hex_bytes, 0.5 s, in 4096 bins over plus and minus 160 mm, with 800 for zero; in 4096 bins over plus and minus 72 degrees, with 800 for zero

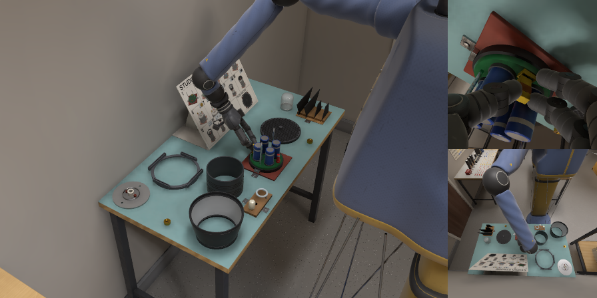R 109 1242 1487, 55 81 -23, 2 26 97, 10, tips 0 -12 174, 15 25 178, -15 16 179. Base. Camera 2070, 0 65 76, 100 0 0

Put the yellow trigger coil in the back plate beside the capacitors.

810842800800800800FFF800800800800800800800800800800800800
